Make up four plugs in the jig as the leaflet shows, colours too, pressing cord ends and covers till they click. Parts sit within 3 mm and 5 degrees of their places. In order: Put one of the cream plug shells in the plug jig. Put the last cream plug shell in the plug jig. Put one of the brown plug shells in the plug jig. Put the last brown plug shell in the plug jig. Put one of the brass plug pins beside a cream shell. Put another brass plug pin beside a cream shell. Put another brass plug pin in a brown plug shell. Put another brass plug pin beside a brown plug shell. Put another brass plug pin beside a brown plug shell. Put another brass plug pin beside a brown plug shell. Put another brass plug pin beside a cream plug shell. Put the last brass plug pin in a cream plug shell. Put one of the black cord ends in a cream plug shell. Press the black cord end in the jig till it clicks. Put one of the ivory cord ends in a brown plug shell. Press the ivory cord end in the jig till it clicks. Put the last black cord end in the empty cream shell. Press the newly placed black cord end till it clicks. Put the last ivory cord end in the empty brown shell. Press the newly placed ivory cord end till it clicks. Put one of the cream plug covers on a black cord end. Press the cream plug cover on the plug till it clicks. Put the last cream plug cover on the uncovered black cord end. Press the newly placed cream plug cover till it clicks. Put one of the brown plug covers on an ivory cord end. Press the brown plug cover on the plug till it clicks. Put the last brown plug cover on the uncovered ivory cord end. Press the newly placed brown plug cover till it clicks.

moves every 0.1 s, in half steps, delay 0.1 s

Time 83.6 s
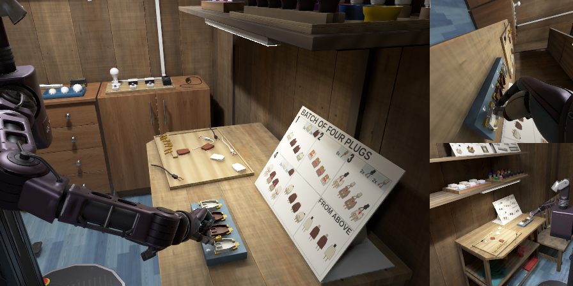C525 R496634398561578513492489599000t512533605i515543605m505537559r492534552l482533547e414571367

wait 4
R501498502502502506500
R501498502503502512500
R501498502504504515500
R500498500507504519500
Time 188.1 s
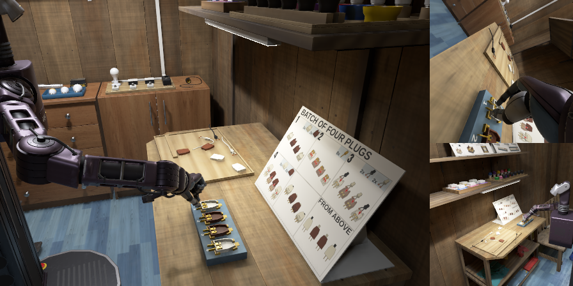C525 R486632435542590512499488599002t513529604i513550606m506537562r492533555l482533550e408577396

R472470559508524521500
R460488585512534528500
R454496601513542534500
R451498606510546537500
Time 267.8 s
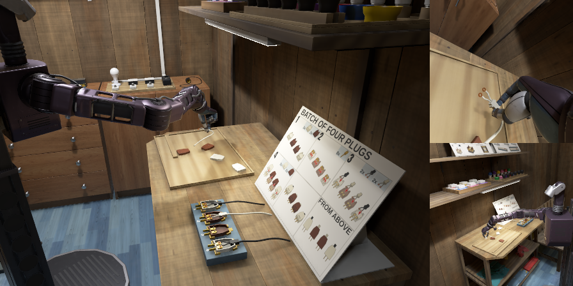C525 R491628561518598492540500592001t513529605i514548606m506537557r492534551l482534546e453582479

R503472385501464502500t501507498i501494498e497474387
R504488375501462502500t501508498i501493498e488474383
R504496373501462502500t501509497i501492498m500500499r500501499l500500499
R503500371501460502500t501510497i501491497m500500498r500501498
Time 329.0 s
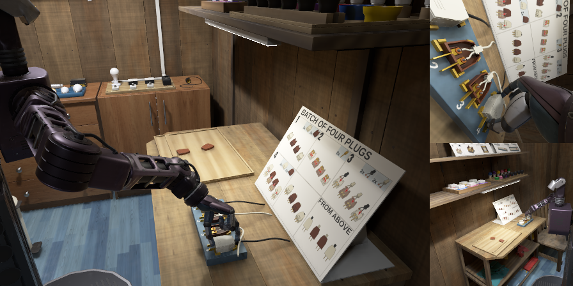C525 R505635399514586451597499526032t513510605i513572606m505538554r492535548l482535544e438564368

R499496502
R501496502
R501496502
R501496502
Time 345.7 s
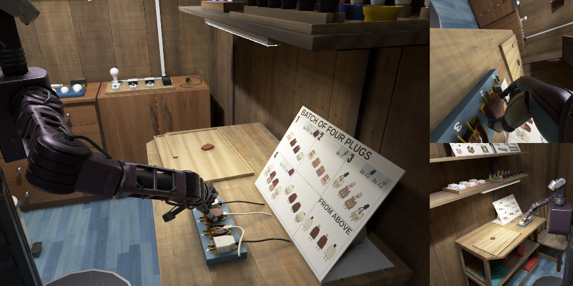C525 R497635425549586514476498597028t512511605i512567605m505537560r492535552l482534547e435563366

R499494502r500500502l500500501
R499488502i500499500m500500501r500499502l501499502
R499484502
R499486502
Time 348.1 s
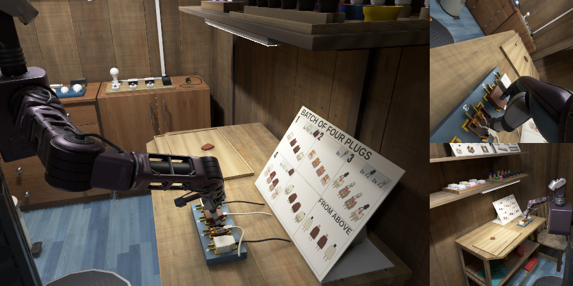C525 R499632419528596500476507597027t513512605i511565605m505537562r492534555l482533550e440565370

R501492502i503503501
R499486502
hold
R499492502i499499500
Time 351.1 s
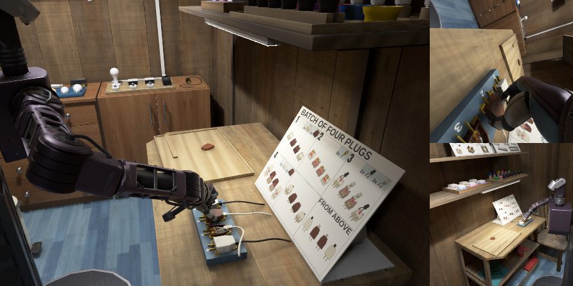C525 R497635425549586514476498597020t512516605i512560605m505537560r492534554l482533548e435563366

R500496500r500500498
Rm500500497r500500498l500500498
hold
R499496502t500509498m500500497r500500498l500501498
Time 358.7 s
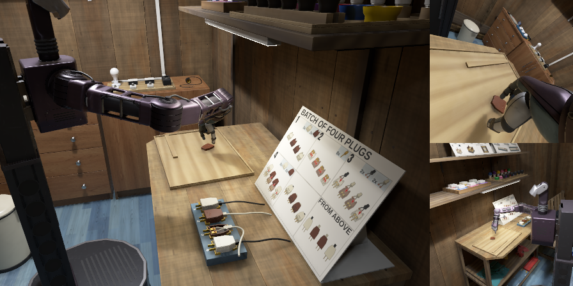C525 R491627530510599503433505574029t513511605i512568605m505537562r492533556l482533550e464577462

R496500540498490507500e513490550
R495504559497486511500e519484578
R496510563495486512500e516486591
R495522553496488509500e509496582
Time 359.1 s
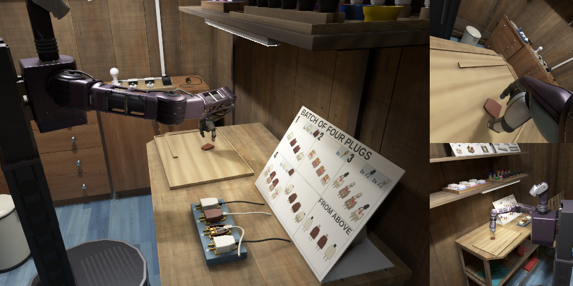C525 R491628539504600502428502569029t513511605i512568605m505537562r492533556l482533550e467575471

R497530534498492507500e501504560
R496530516e501508535
R497526505e500506516
R498516501
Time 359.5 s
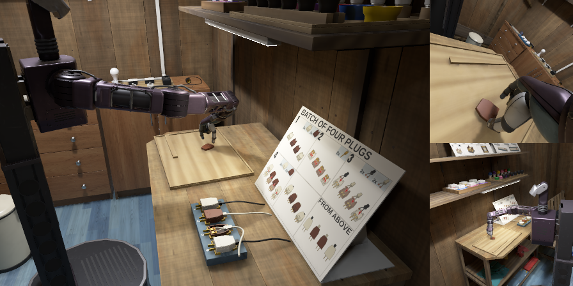C525 R490634545499600500425500566029t513511605i512568605m505537562r492533556l482533550e467575484

R498504501
hold
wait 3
R498498499
hold
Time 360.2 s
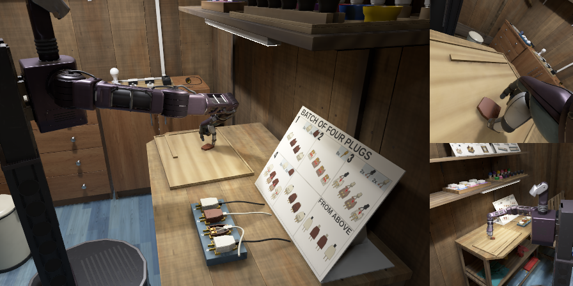C525 R490636545500600500425500566029t513511605i512568605m505537562r492533556l482533550e467576485

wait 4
R496498501
hold
hold
hold
R498508499
R497516497
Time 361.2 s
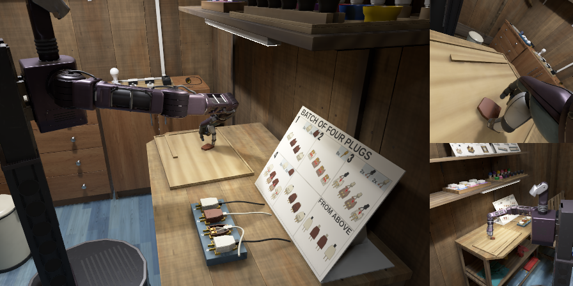C525 R490636545500600500425500566029t513511605i512568605m505537562r492533556l482533550e467576484

R498520499
R498518499
R496516501
R498510501
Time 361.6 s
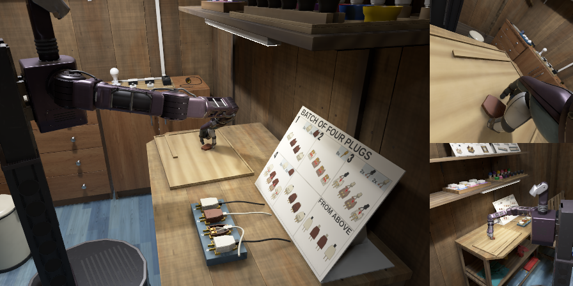C525 R490640544500600500425500566029t513511605i512568605m505537562r492533556l482533550e467578485

R498504501
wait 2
Rt500505500i500495500
hold
Rt500505500i501495500
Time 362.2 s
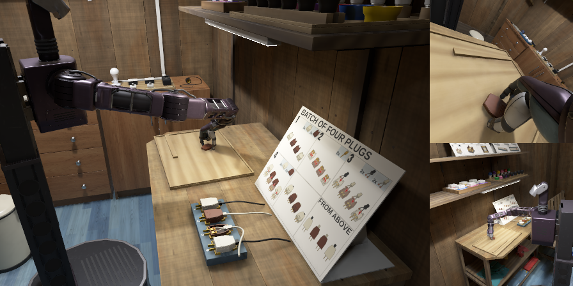C525 R490641544500600500425500566028t513512605i512567605m505537562r492533556l482533550e467579485

Rt500504500i501494500
Rt500504500
Rt500501500i500499500
Rt500506499i500495499m500500499r500500498l500500499
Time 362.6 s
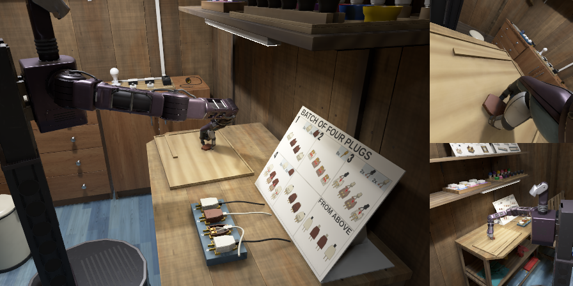C525 R490641544500600500425500566021t513516605i513562606m505537562r492533556l482533550e467579485

Ri500494499m500500497l500500498
Rt500507499i500493499r500500497l501500498
R496494501i501493499m500500497l501500498
R496486501m500500497r500500498l501500498
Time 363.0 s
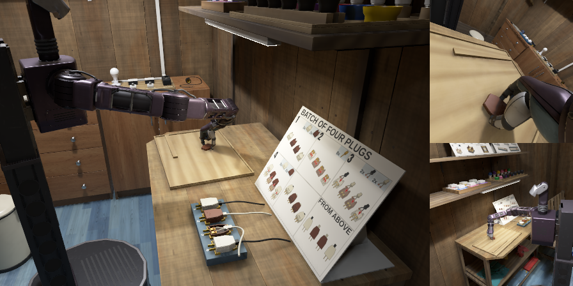C525 R490641544500600500425500566020t513517605i512561605m506537560r492533553l482533548e467579485

R498474501r500500498l500500498
R498468499m500500498r500500498l500500498
R498476501
R498488501
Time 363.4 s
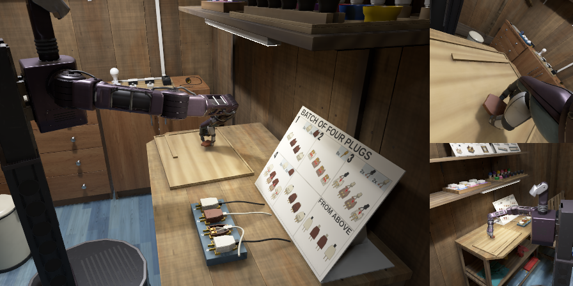C525 R490636544500600500425500566020t512517605i513561606m506537557r492533551l482533546e467576484

hold
hold
hold
R497474497500504500500
R499452488500510500500
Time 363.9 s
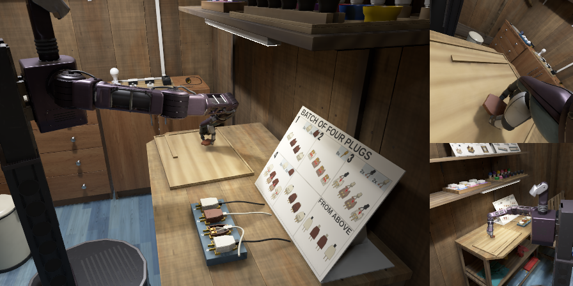C525 R490635544500600500425500566020t512517605i513561606m506537556r492533551l482533546e467575483

R501454467499526498500e502468437
R501474448500542500500e495474412
R502488435500552500500
R502494431500556500500
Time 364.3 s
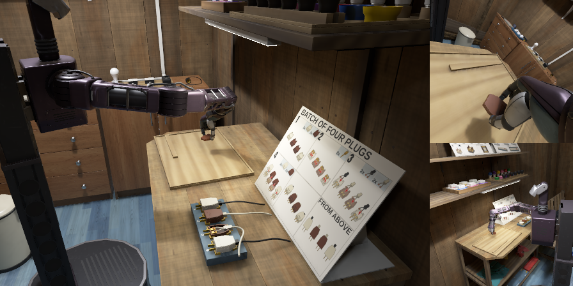C525 R491628538500600500437500578020t512517605i513561606m506537556r492533551l482533546e467570472

R502498429500558500500
R502500431501556502500
R502498431500556500500
R502498431500556500500
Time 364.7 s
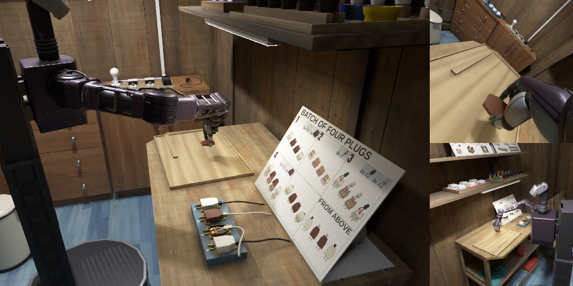C525 R492627524500600500473500596020t512517605i513561606m506537556r492533551l482533546e462568451

R502498429500558500500
R502500431500558500500
R503500433500556500500t501507499m500500499r500501499l500501499
R502500431500556500500
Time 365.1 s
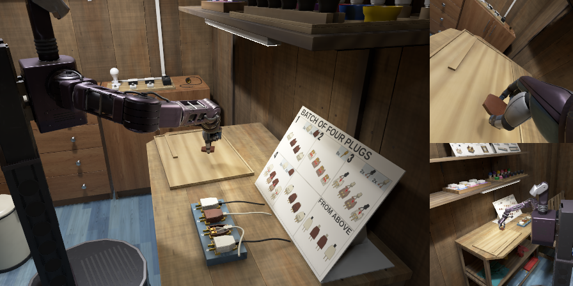C525 R493627509500600500514500599020t512517605i513561606m506537556r492533551l482533546e453567435

R504498431500556500500
R503498433500556500500
R503500433500558500500
R502500431500558500500
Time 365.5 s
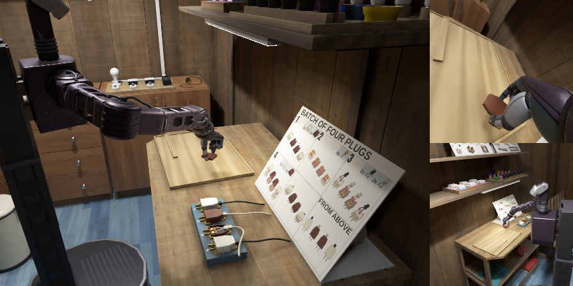C525 R494627495500600500551500586020t513517605i513561606m506537555r492534550l482534545e443566424

R505498433500556500500
R505498433498556501500
R505500433498558501500e463504477
R503500433500558500500e464506481
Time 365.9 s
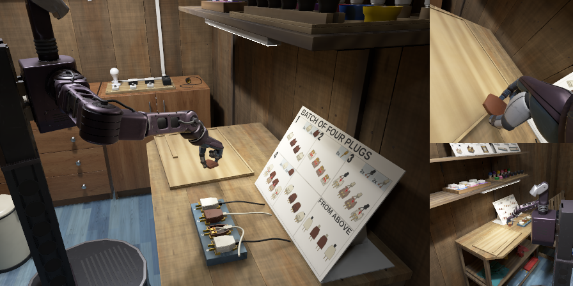C525 R495627480500600500581500558020t513517605i513561606m506537555r492534550l482534545e434565418

R504500431500558500500e466506482
R505498433500556500500
R505500433498556501500
R503500433498556499500
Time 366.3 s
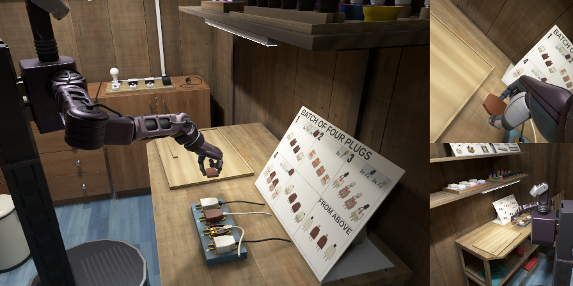C525 R496627466500600500598500521020t513517605i513561606m506537555r492534550l482534545e427566414

R503500433498558499500
R505498433500558500500
R505498433500558500500
R505500433500556500500
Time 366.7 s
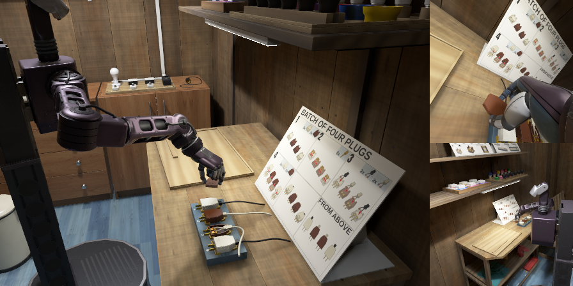C525 R497627451500600500598500480020t513517605i513561606m506537555r492534550l482534545e424566412

R505500433498556501500e499508502
R505500433498556501500
R505498434498556499500
R503500433498556501500
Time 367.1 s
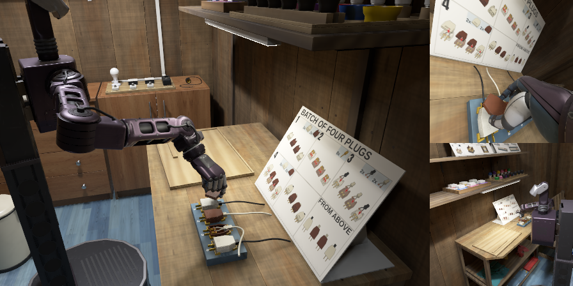C525 R498627437500600500582500443020t513517605i513561606m506537555r492534550l482534545e424567412

R503498433500556500500
R505498434500556500500e521490509
R505498441498552499500e523486510
R503500448498546501500
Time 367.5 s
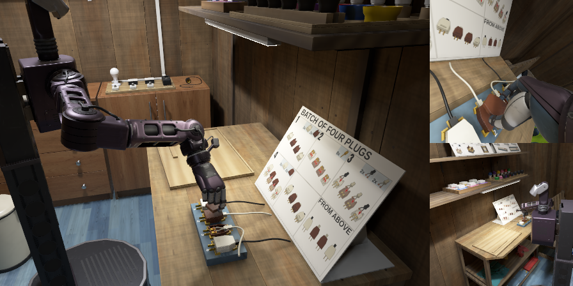C525 R499627422500600500552500415020t513517605i513561606m506537555r492534550l482534545e427566413

R502504454498538501500
R503510464499530498500
R501520479499518498500
R500526494
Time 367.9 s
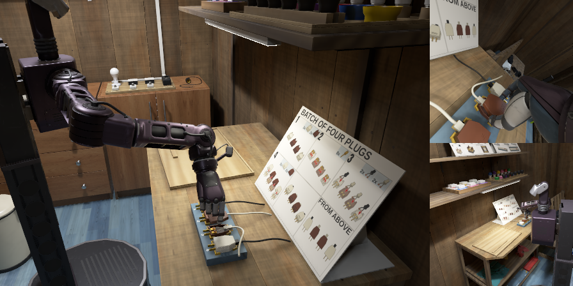C525 R500628412500600500526500404020t513517605i513561606m506537555r492534550l482534545e431565415

R498520501
R499508502498500501500
hold
hold
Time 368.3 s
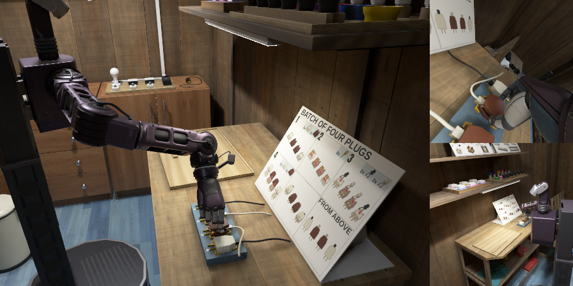C525 R500632411501600499523499403020t513517605i513561606m506537555r492534550l482534545e432565416

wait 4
R501498504
hold
Re502490501
hold
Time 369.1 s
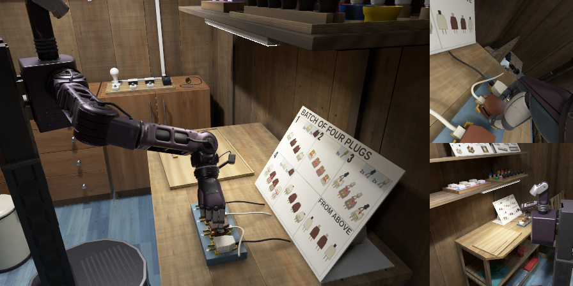C525 R501632411501600499523499403020t513517605i513561606m506537555r492534550l482534545e433565417

hold
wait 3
R496502501502500499500
R496506501
R496508501
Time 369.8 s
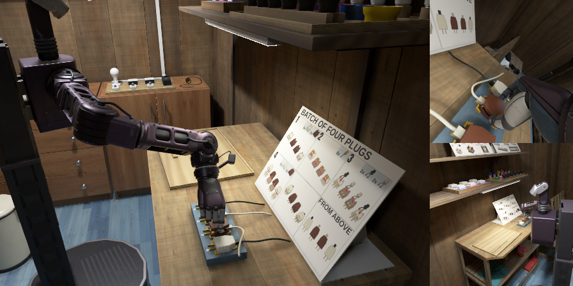C525 R500632411501600500523499403020t513517605i513561606m506537555r492534550l482534545e432565417

R499506502
R499504502
R498504501
hold
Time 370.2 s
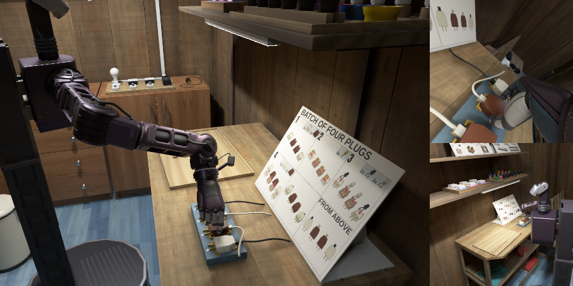C525 R500634411501600500523500403020t513517605i513561606m506537555r492534550l482534545e433565417

hold
hold
Rt501503499i500497499
Rt499500500i500499500
Rt500498500i500502500
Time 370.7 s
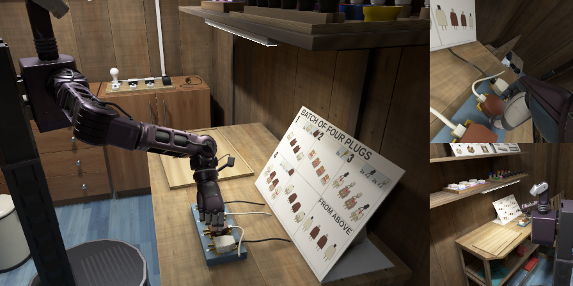C525 R500634411501600500523500403020t513516604i513561605m506537555r492534550l482534545e433565417

Rt500496500i500504500
Rt500496500i500505500
Rm500500501r500500501l500500501
Rm500500504r500500503l500500502
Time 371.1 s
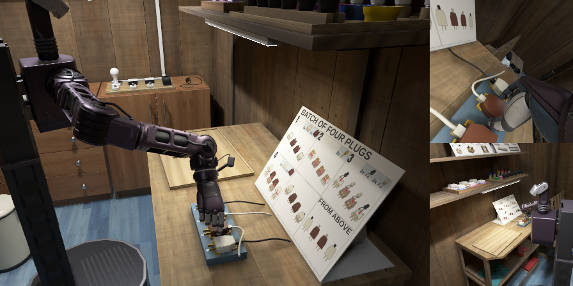C525 R500634411501600500523500403026t513512605i513566606m506537555r492534550l482534545e433565417

Rm500500505r500500504l500500503
R501496502m500500505
R501492502
R499488502r500500502l500500501
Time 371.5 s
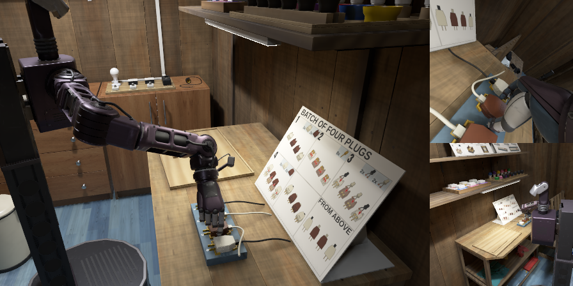C525 R500634411501600500523500403028t513511605i513567606m506537561r492534554l482534548e433565417

R499486502
R499486502m500500501
Rl501499502
hold
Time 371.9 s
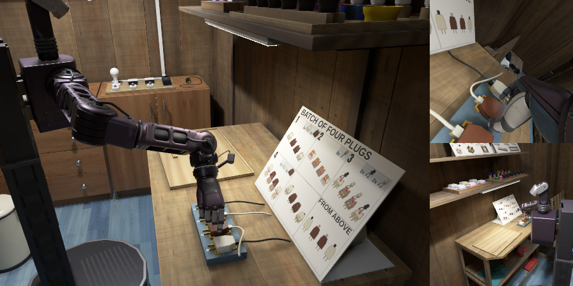C525 R500632411501600500523500403028t513511605i513567606m506537562r492534555l482534548e432565416

Rl500499501
hold
R499498504
R498496515504500501500
R497494528509500502500
R496494532511500503500
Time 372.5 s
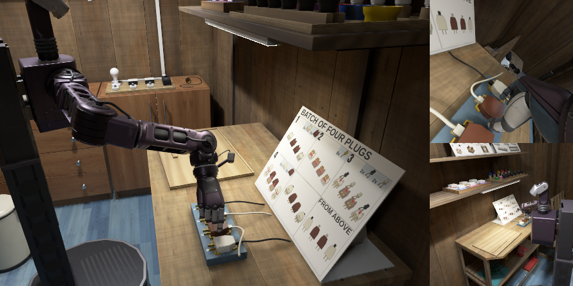C525 R500631412501600501523501403028t513511605i513567606m506537562r492534555l482533550e432565416

R498494532511500503500
R499500521509500502500
R499508511
R499512502
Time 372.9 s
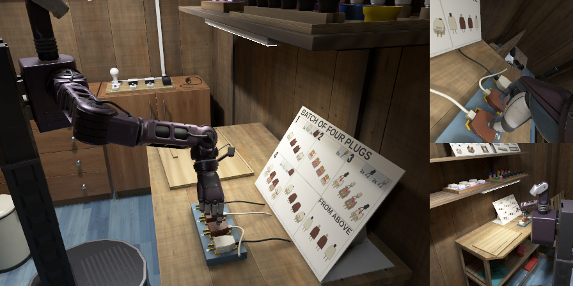C525 R500631418499600509523509403028t513511605i513567606m506537562r492534555l482533550e432565416

R498514501
R498518501
R498522501
hold
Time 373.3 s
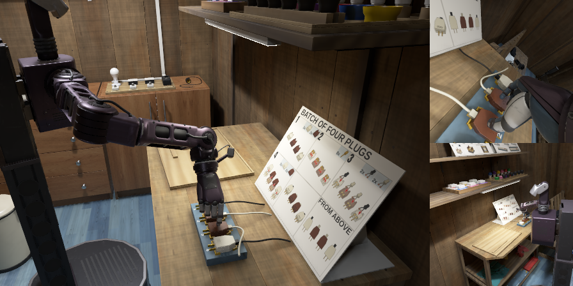C525 R499632418500600508523508403028t513511605i513567605m506537562r492534555l482533550e433565417

R499518502
R499508502
R499498502
R499490502i499500501
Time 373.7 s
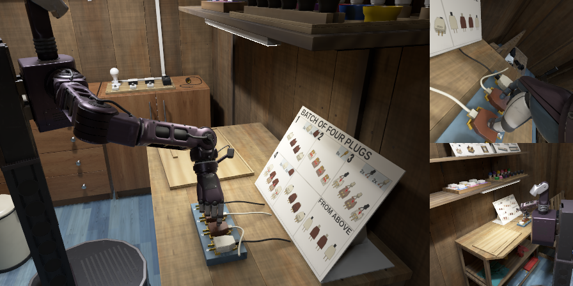C525 R500632418500600508523508403028t513511605i513567605m506537562r492534555l482533550e433565417

R499484502
hold
hold
Ri501500499
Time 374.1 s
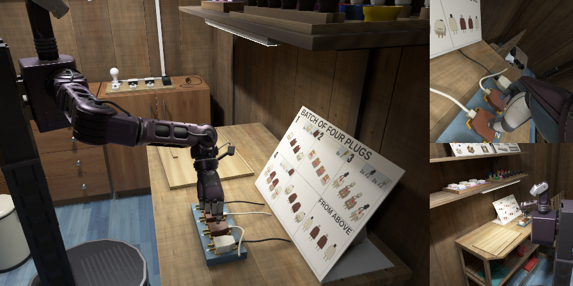C525 R499630418499600509523509403028t513511605i512567606m506537562r492534555l482533550e432564416

hold
hold
R499502488493498498500
R500504475489498497500
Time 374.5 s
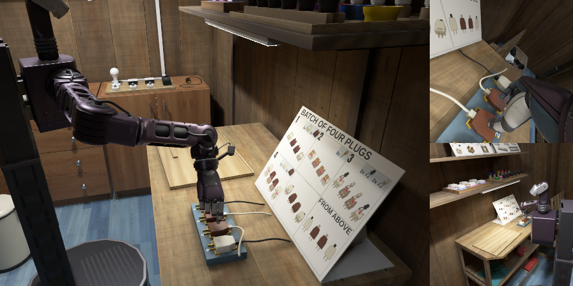C525 R500630418499600509523509403028t513511605i513567605m506537562r492534555l482533550e432564416

R502506468487500497500
R503506470489502497500
R500510484493500498500
R498516494
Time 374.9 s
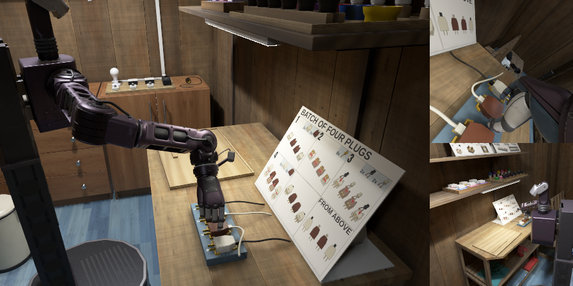C525 R500632411501600500524500403028t513511605i513567605m506537562r492534555l482533550e432564416

R498516501
R501512502
hold
R499502502
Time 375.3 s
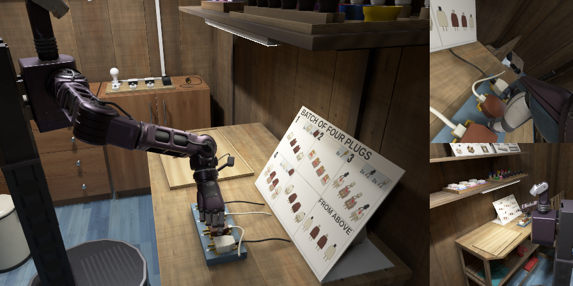C525 R500635411501600500524500403028t513511605i513567605m506537562r492534555l482533550e433565417

hold
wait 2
Rt500505500i500496500
hold
Rt500505500i500495500
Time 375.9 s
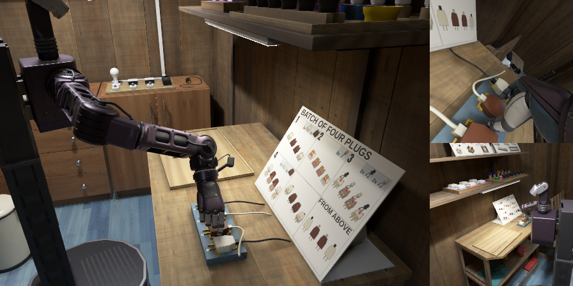C525 R500635411501600500524500403025t513513605i513565605m506537562r492534555l482533550e433565417

Rt500505500i500496500
Ri500496500
Rt500503499i500497500
Rt500507499i500493499m500500497r500500498l501500498
hold
Rt500508499i501492499r500500497
